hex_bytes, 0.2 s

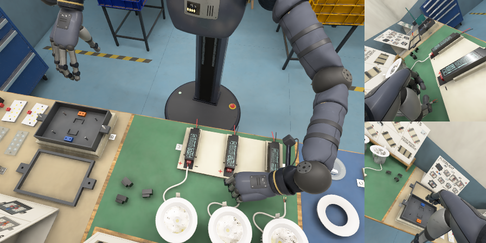R -296 431 458, 0 100 0, -34 0 -94, 96, tips 15 -12 123, 21 106 124, 4 106 125, -13 107 122, -28 104 102. L 143 661 149, -12 99 -3, 99 11 -8, 4, tips 17 -33 106, 18 -61 108, 7 -43 74, -10 -41 65, -21 -39 59. Camera 698, -4 86 50, 100 4 0

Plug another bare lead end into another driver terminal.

80080080080080080000080080080080080080080080080080080080080080080076C85289A808804800F478008008008008008008007FA80F80080E80E800800800
